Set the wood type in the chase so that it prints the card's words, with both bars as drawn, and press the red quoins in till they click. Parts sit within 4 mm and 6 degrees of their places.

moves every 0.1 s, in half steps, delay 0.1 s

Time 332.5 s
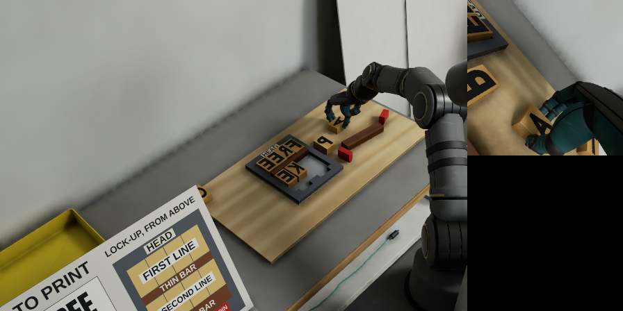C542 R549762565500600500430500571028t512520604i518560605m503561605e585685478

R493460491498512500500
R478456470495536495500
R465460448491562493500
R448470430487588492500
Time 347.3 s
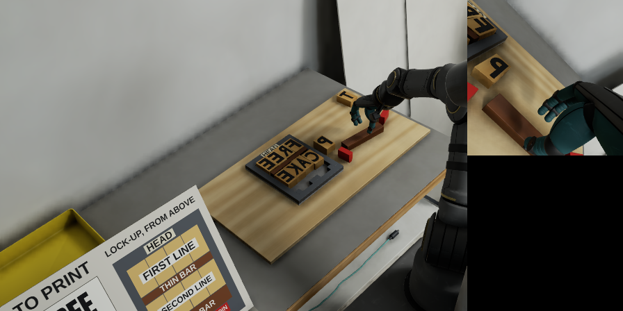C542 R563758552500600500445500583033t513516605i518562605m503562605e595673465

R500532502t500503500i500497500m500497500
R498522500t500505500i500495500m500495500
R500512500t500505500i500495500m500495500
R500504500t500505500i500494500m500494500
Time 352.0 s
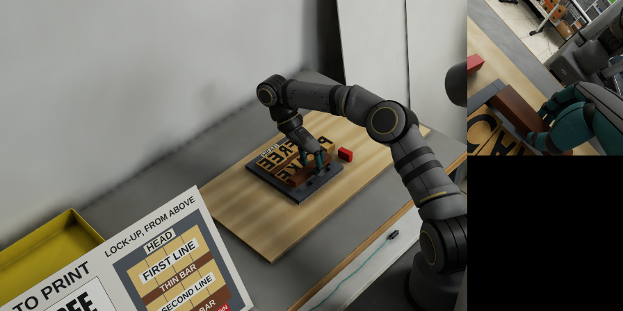C542 R525755515500600500568500427020t513523604i518555605m504555605e563698482

R504516499
R502514500
R497510506
R492506511
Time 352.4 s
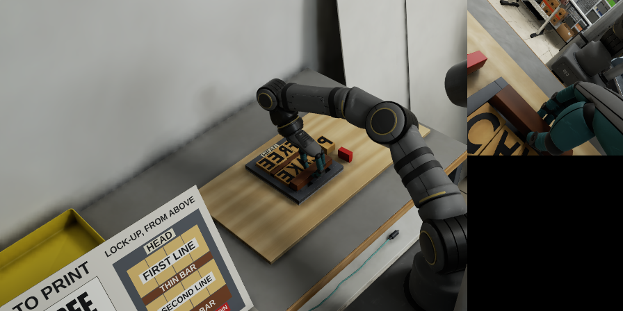C542 R525758515501600500569499427020t513523604i518555605m504555605e563699482

R488502512
R488498512502500502500i500491498m500495499e475504494
R495496505505500509500
R503496496510500518500
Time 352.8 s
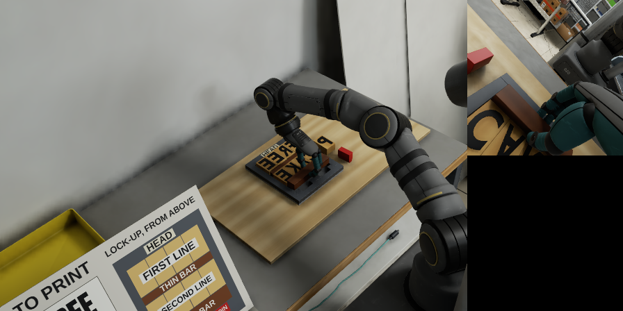C542 R523758517498600501569502427020t513523604i518555606m503556606e560700481

R509498493513500520500
R509500493515500520500
R507502495515502518500
R507502495513502518500
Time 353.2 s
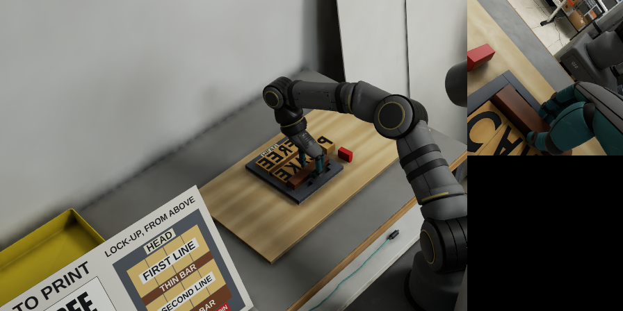C542 R524758516486598510567517428020t513523604i518555606m503556606e569691480

R508502499510502516500
R510502501508500511500
R506504503511500506500
R502506498514500500500
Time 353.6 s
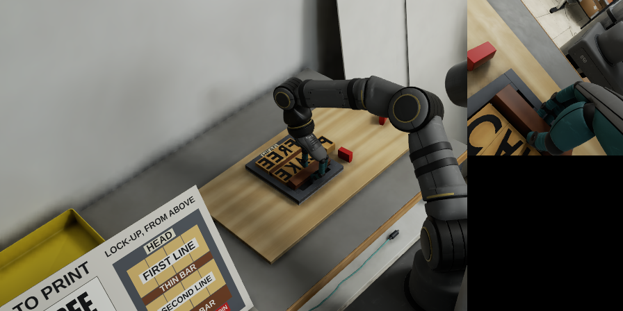C542 R525759516480596517566526429020t513523604i518555606m503556606e574687478

R500506498514500500500
R502506498510500499500
hold
R502502502
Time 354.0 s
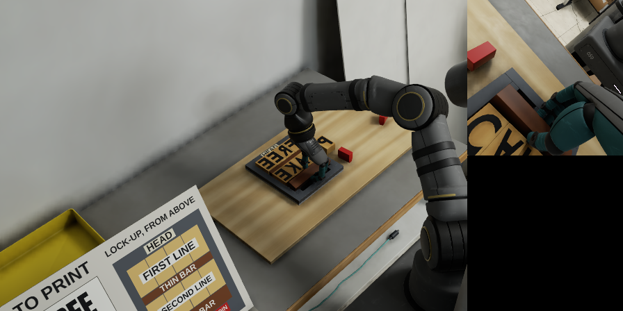C542 R525760516480595522566530431020t513523604i518555606m503556606e575684477

hold
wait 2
Rt501510498i499493498m500496499
R502502502t500503499i500498499m500499499
Rt500499500i500501500m500501500
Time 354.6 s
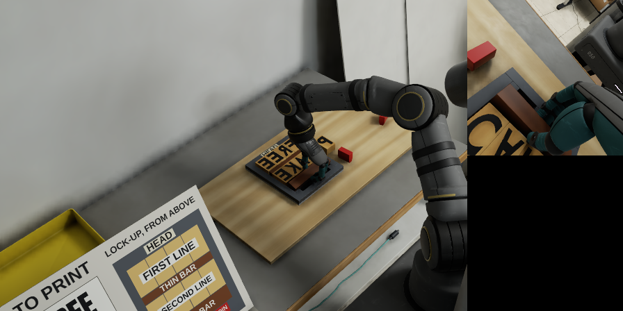C542 R525760516480595522566530431021t513522604i518555605m503556606e575685477

Rt500499500m500502500
Rt500499500i500502500m500502500
Rt500499500i500503500m500503500
R500496500t501497500i501506500m500505500
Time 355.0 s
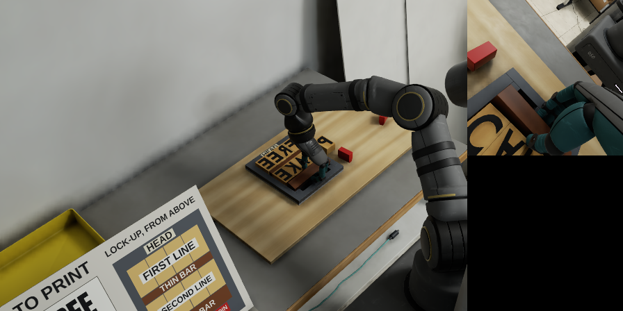C542 R525760516480595522566530431025t512520605i518556605m503557605e574685477

R502490500500502500500m500505500
R509480505496516499500t500499500i501505501
R520470515494538497500t500502500i499501500m501500500
R538468530487572494500t500506499i499496499m500497499
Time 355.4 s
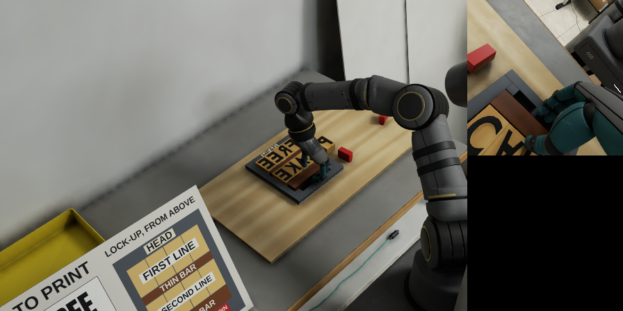C542 R526758516482596522562529427032t513518605i519562606m503562605e575684477

R552470542481602491500t500502500i499496500m500498500
R565480552475624494500t500503500i500498500
R570488557474632498500t500507499i500496500m500498500
R572498557473632504500t500501500i500498500m500499500
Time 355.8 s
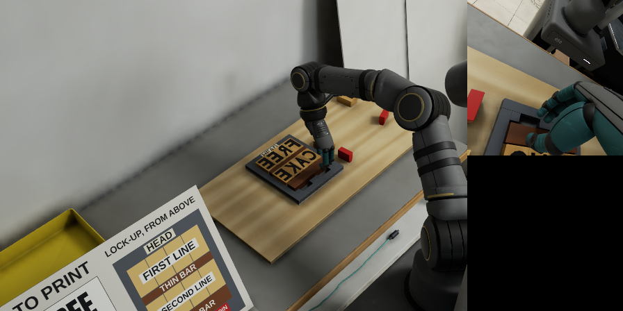C542 R536753524499599517507517402025t513522604i518559605m503560605e579690481

R571502553474624508500t500497500i499500500m500498500
R558504543480600509500i500501500m500499500
R542502531489572508500i500501500
R520500515495538505500
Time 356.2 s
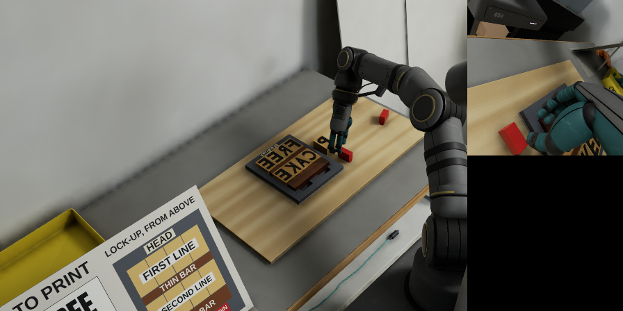C542 R547753532501600502440502420024t513521604i518557605m503558605e589693482

R507500505498516502500
hold
R500500500
hold
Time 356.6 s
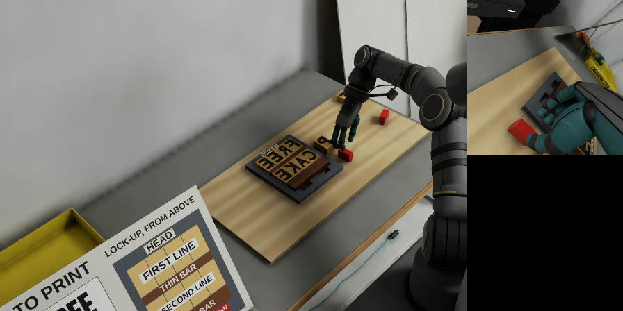C542 R549754533500600500431500428025t513520604i518558605m503558605e590693482

R500502500
R500514500
R498526500
R498534500
R498532500t500502500i500497500m500497500
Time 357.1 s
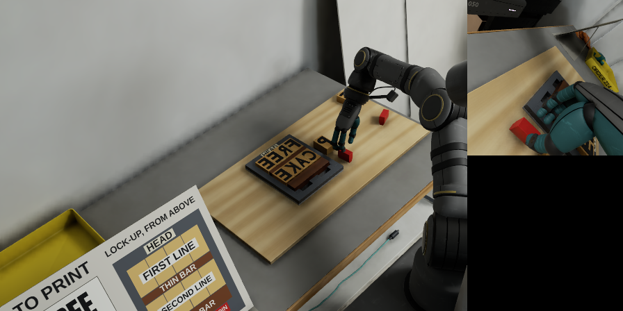C542 R549756533500600500431500428025t513520604i518558605m503558605e590694483

R500522500t500504500i500495500m500495500
R500512500t500504500i500495500m500495500
Rt500504500i500495500m500495500
Rt500503500i500495500m500495500
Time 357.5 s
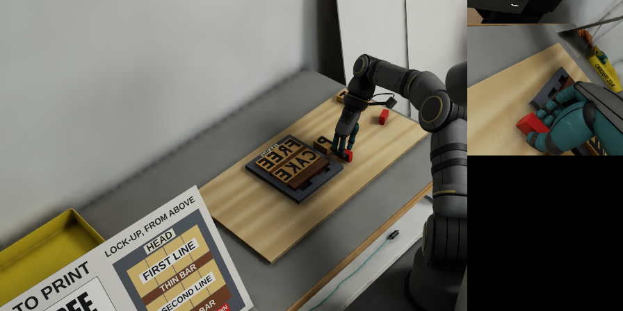C542 R549760533500600500431500428017t513524604i518553605m503553605e590695483

Rt500503500i500494500m500495500
Rt499500500i500499500m500499500
Rt500506498i500497498m500499499
Rt501512496i499494497m500498498
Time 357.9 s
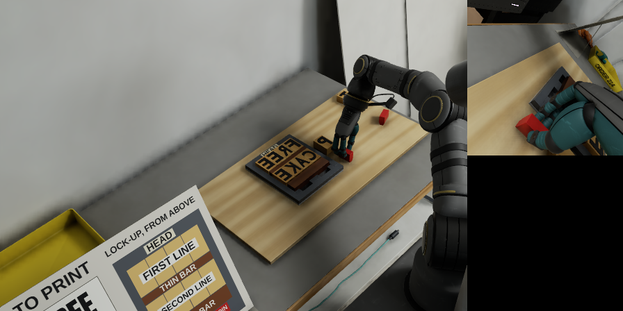C542 R549760533500600500431500428014t513524605i518550606m503550606e591695483

R500494500t501514496i499492497m500496498
R498484500
R496470499502496500500i500491497
R493460495502488502500
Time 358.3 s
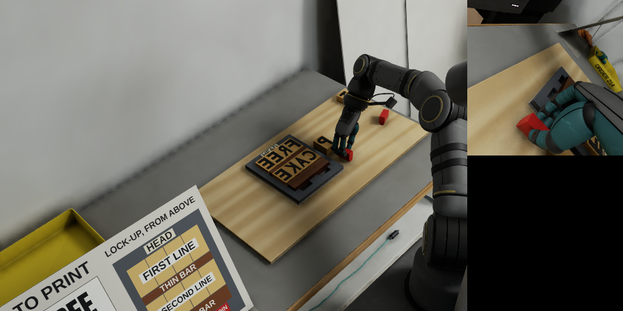C542 R549759533500600500431500428011t513526604i517550605m503551605e590694483

R479456481502466502500
R463458464501442504500
R441470447503412507500
R431484435503392509500
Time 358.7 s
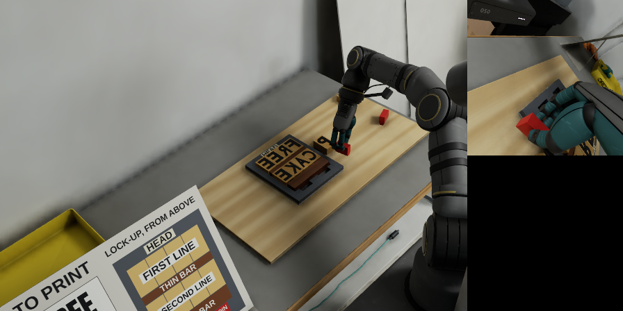C542 R543751528497600502457500410011t513526604i518550605m503551605e585693482

R424496428501382508500
R422500428499380508500
R423504430497382508500
R429506435497390508500e438506493
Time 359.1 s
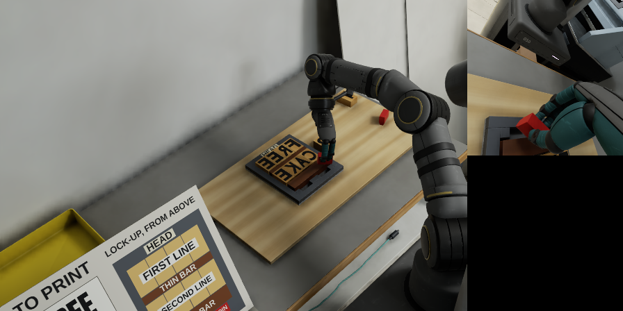C542 R529751515492600497529500404011t513526604i518550605m503551605e573693482

R445508449497414506500
R463506466497440504500
R480504483498468502500
hold
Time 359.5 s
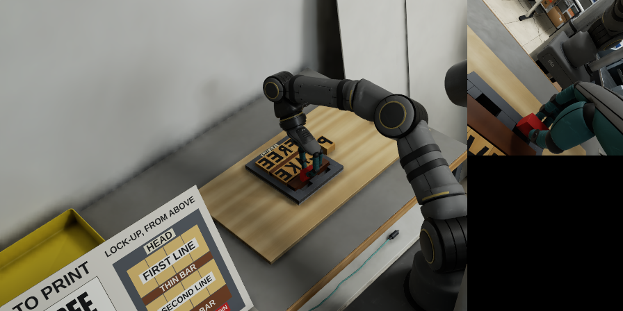C542 R521752508491599492567500426011t513526604i518550605m503551605e566694481

R498500498
hold
hold
R502504500
R504510501500500500500
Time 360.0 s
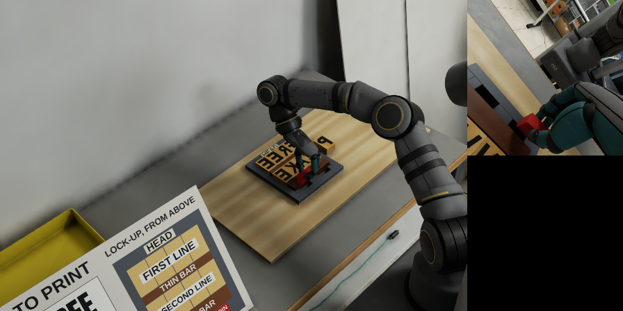C542 R521752507491599492568500426011t513526604i518550605m503551605e565694480

R504514501
R502516502
R500516502
R500514502
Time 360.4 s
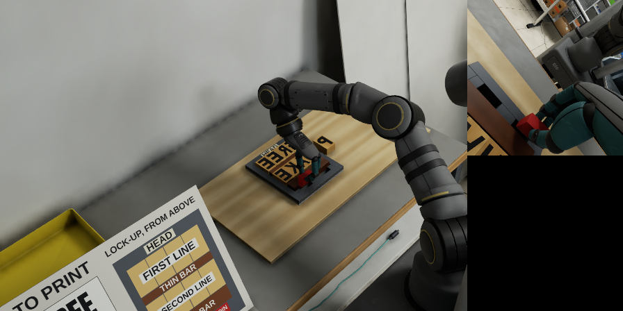C542 R521755507491599491568500426011t513526604i518550605m503551605e565695481

R504510503500498500500
R506506503500498498500
R502504500508500489500
R494504497517500482500
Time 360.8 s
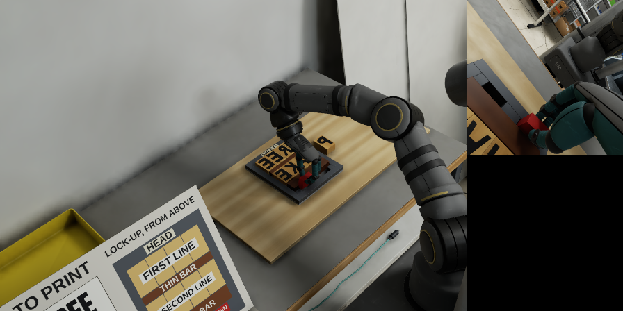C542 R522757508492599492568499427011t513526604i518550605m503551605e565695481

R493506495517500484500
R496506497509500491500
R498506500
hold
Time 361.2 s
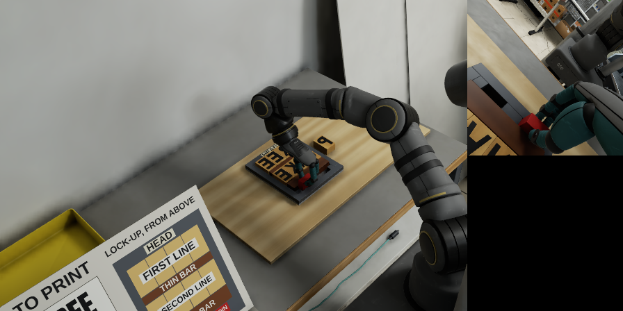C542 R521758507500600500568499427011t513526604i518550605m503550605e563695480

hold
hold
R502502500t502509498i499493498
R502504500t501503499i500498499m500499499
Rt500499500i500501500m500501500
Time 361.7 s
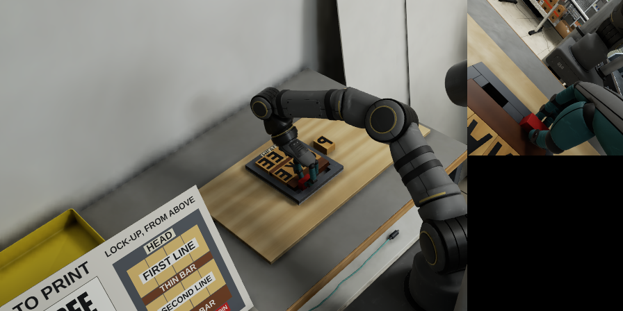C542 R521758507500600500568499427012t513525604i518550605m503550605e562695480

Ri500501500m500502500
Rt500499500i500502500m500502500
R500498500t500498500i500502500m500503500
R500490500t500497500i500503500
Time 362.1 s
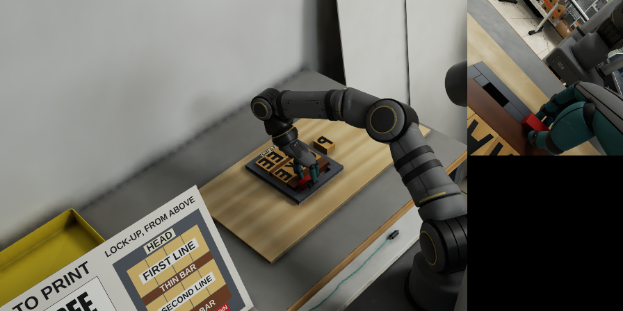C542 R521759507500600500568499427016t513524604i518552605m503553605e562695480

R500482502t500498500i500504500m500503500
R495480507t499500500
R488484512502502502500t500501500
R485492516
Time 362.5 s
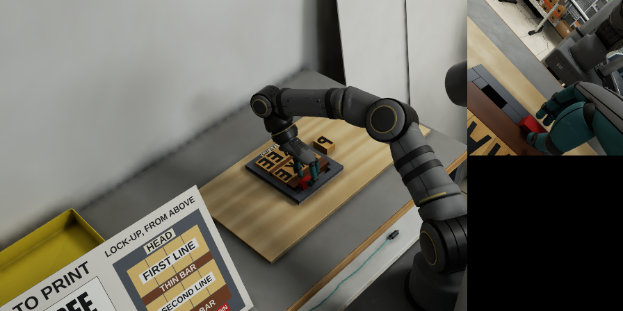C542 R520756508500600500568500426021t512522604i518556605m503556605e562695480

R487498516
R492506511
R497510506t500499500
R500512502
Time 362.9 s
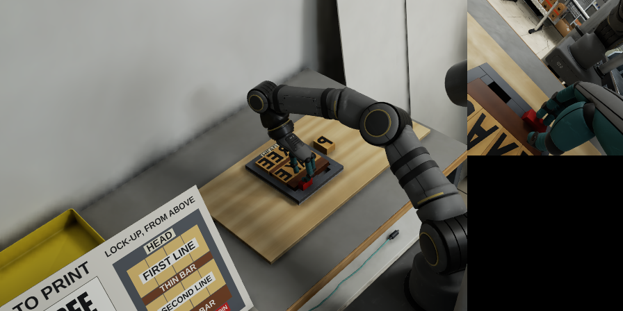C542 R518756510500600500567501426021t513523604i518556605m503556605e559697480

R502512500
R500516502
R500516502500500500500
R498516502m500502501
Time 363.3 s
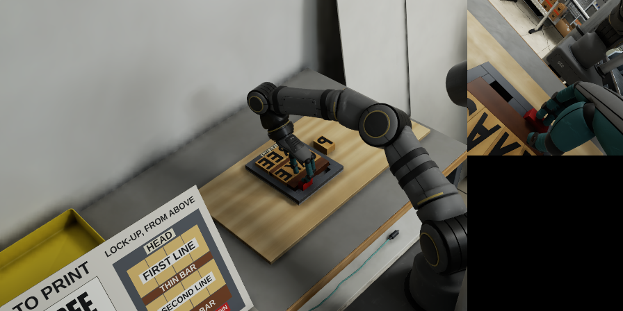C542 R519757510500600500567500426020t512522604i518555605m503555604e559698480

Ri500502501
hold
Rm501503501
Ri500503501
Rm501503502
R499512504i500503502m500503502
